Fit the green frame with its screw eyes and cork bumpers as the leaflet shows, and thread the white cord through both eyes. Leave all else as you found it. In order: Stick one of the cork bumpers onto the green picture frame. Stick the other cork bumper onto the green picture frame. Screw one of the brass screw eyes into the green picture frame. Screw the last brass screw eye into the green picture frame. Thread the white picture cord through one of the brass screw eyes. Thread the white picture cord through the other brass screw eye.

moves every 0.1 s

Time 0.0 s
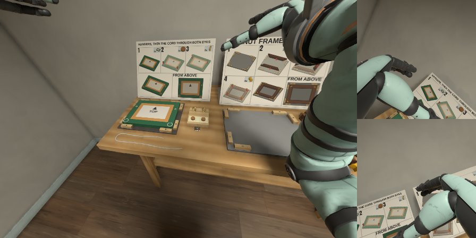C542 R532516321442533574570474566081t513490603i518589604m503590605e573574281 L444499321563520575577498436080t513510603i518411604m503411605e378530249 E512525

R501498498 L501498498
R501495497e495501499 L501495497
R500489496501500500500e484500497 L500489496501500500500e500490496
R500481495e478495492 L500481495e499480491
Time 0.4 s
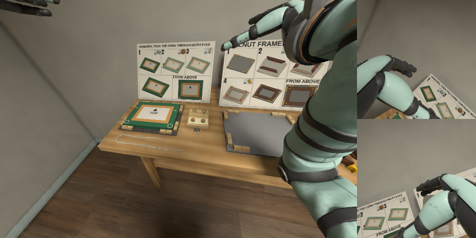C542 R532516322442532574570474566081t513490603i518589604m503590605e570577282 L445499322563519575577498436080t513510603i518411604m503411605e378530249 E512525

R500475495e476489489 L500475494e499471488
R500471495e475484488 L500472495e500465485
R501473497e478483488 L501472497e501464485
R501477500e485484488 L501476499e501466485
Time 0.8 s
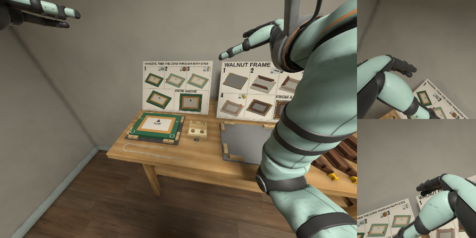C538 R534517329442532575570473566081t513490603i518589604m503590605e560583285 L446500329563519575577498436080t513510603i518411604m503411605e380529252 E512525

R501480500e490485488 L501480501e501468486
R501481500e490485488 L501480500e501468486
R501480499e490485488 L501480499e502467485
R501480498e490485488 L500480498e502467485
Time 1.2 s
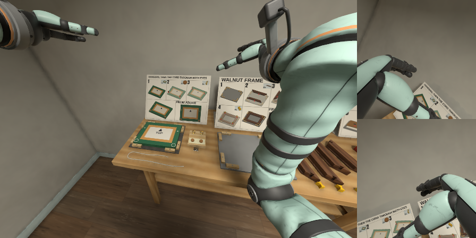C535 R535520336442532575570473566081t513490603i518589604m503590605e556587286 L448504336563519575577498436080t513510603i518411604m503411605e382527253 E512525

R501480499e488484488 L501480499e503466485
R501480500e486483489 L501479500e505465485
R501482500e484484489 L501480500e505466486
R502483501e481484488 L501483500e505467487
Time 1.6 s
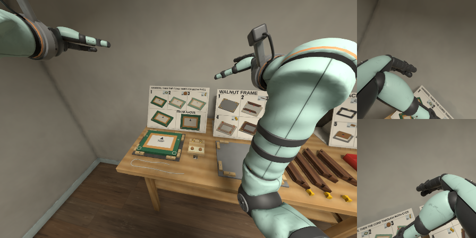C533 R537523343442532575570473566081t513490603i518589604m503590605e551590288 L449506343563519575577498436080t513510603i518411604m503411605e385523252 E512525

R501487501e481487486 L501487500e505468488
R501494500499500500500e480492488 L501493500e504477492
Re485498493 L501498500
R501500500 L501500500499500500500
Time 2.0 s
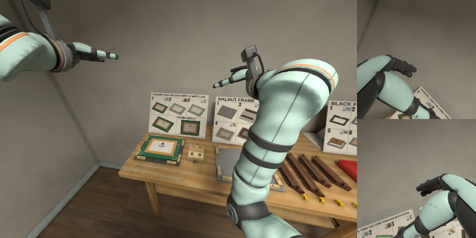C531 R538527347442533574570474566081t513490603i518589604m503590605e543592286 L450511347563519575577498436080t513510603i518411604m503411605e387519252 E512525

hold
hold
hold
Re506500502 L501496496
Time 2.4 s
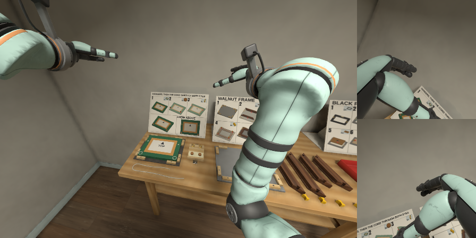C532 R538527347442533574570474566081t513490603i518589604m503590605e543592285 L450510347563520575577497436080t513510603i518411604m503411605e387519251 E512525

Re515501504
Re520501504
R502498499
hold
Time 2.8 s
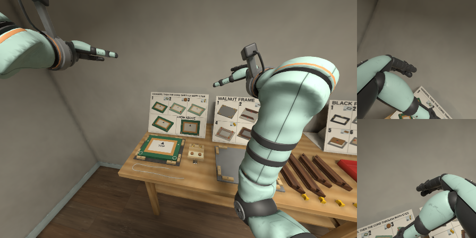C532 R538527347442533575571474566081t513490603i518589604m503590605e549592287 L450510347563520575577497436080t513510603i518411604m503411605e387519252 E512525

hold
hold
B501502500
B505508500
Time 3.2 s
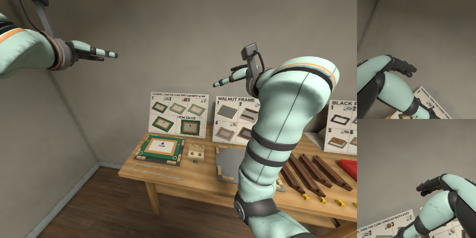C532 R538527347442533575570474566081t513490603i518589604m503590605e549592287 L450510347563520575577498436080t513510603i518411604m503411605e387519252 E512525

B510517500
L497500502500500500500 B516527500
B522537499
B526545499
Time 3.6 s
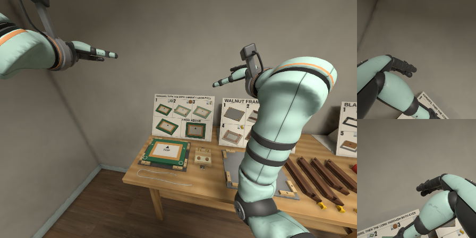C531 R537527347442533575570474566081t513490603i518589604m503590605e550592286 L450510347563520575577498436080t513510603i518411604m503411605e388519251 E512525

B529550500
L498499499 B532553500
B533555499
B532555499
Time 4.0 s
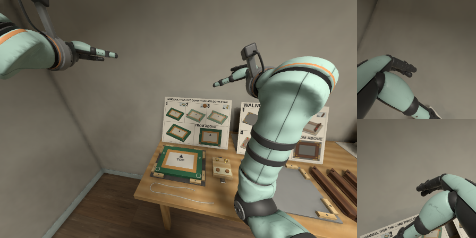C532 R538527347442533575570474566081t513490603i518589604m503590605e551592284 L450510347563520575577498436080t513510603i518411604m503411605e390519249 E512525

B530552499
B528547500
B524541500
B520533500
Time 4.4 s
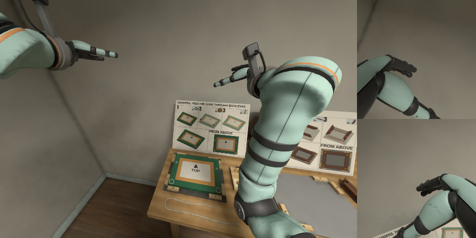C532 R538527346442533574570474566081t513490603i518589604m503590605e552592284 L450510346563520575577497436080t513510603i518411604m503411605e390518249 E512525

B514523499
B508513500
hold
hold
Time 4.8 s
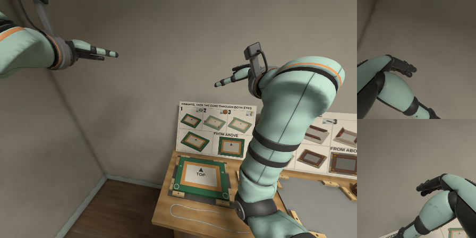C532 R539527346442533575570474566081t513490603i518589604m503590605e549592286 L451510346563520575577498436080t513510603i518411604m503411605e388518250 E512525

hold
hold
hold
hold
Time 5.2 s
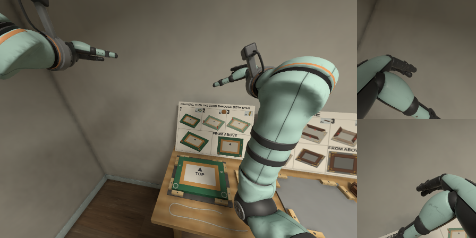C532 R538527347442533575570474566081t513490603i518589604m503590605e549592287 L450510347563520575577498436080t513510603i518411604m503411605e387519252 E512525

hold
hold
hold
hold
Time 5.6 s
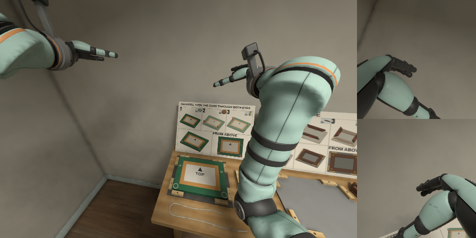C532 R538527346442533575570474566081t513490603i518589604m503590605e549592287 L450510346563520575577498436080t513510603i518411604m503411605e387519252 E512525

E493507
E473528
E448553
E434567
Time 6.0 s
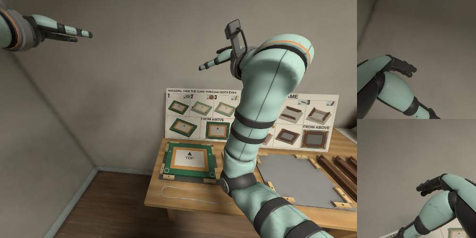C540 R522524350433533566561474575081t513490603i518589604m503590605e541589292 L435507339553520583584498446080t513510603i518411604m503411605e385516236 E505532

E441559
hold
hold
hold
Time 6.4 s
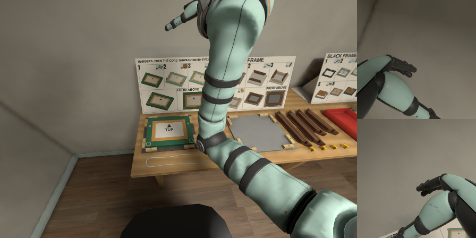C549 R502520352423533555548474584081t513490603i518589604m503590605e530585298 L418503327539520590592498461080t513510603i518411604m503411605e385512218 E495542

hold
hold
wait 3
L502502499499501498500
L503508500497502495500
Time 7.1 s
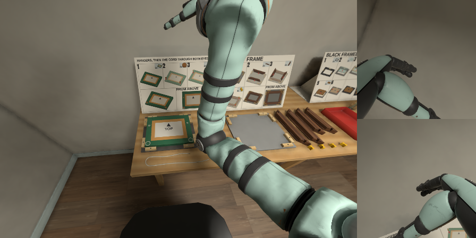C549 R502520352423533554548474584081t513490603i518589604m503590605e529585298 L418504327539520590592496461080t513510603i518411604m503411605e385512217 E495542

L504515501495503491500
L506521501492505487500e496506503
L509526501490507483500e495507503
L512530500488507478500e493510504
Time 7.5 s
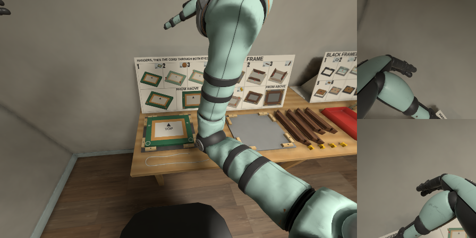C549 R502520352423533554548474584081t513490603i518589604m503590605e530585298 L420513328550520584586475456080t513510603i518411604m503410605e383515219 E495542

L515534499487508474500e491513505
L518535497486509470500e490516505
L521533494484509466500e490517505
L523528493484508462500e490519506
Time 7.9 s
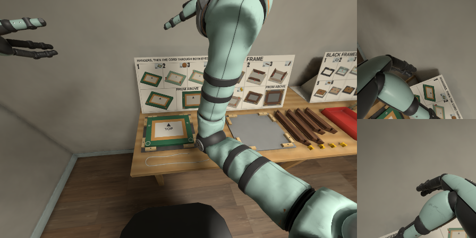C549 R502520352423533554548474584081t513490603i518589604m503590605e530585298 L428529327567510574558431456080t513510603i518411604m503410605e379522221 E495542

L523520493484507458500
L521511493485506454500
L516502495486503451500
L509496499485501449500
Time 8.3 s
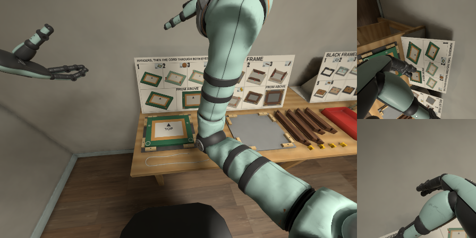C549 R502520352423533554548474584081t513490603i518589604m503590605e530585298 L437533325567476570495404472080t513510603i518411604m503410605e374532223 E495542

L500493503484498447500e491528504
L491493508483494446500e492530505
L482498512480491446500e493532505
L475507515478490446500e494532503
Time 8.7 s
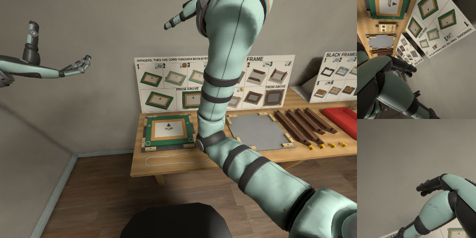C549 R502520352423533554548474584081t513490603i518589604m503590605e530585298 L432531329530454584426434490080t513510603i518411604m503410605e371543224 E495542

L470518517476488447500e496531502
L468530518472486449500
L470542516469486451500
L476552511467487454500e500531502
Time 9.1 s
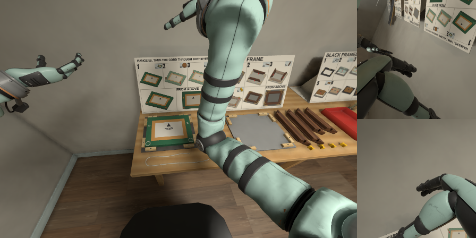C549 R502520352423533554548474584081t513490603i518589604m503590605e530585298 L416546338485488598401502485080t513510603i518411604m503410605e370557225 E495542

L484559506465488457500e501527502
L491563500464489460500e502526501
L497562494464491464500e503525501
L502557490465493469500e503521502
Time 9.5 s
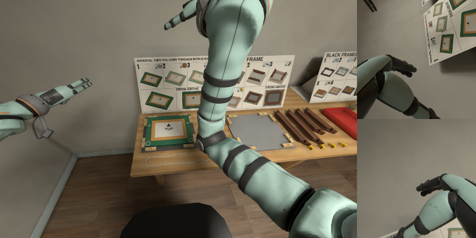C549 R502520352423533554548474584081t513490603i518589604m503590605e530585298 L411575338481550584422544456080t513510603i518411604m503410605e371569225 E495542

L506551487467494473500e503517503
L510544484469496477500e503514503
L514537482472499480500e504513504
L517529481475501482500e504512505
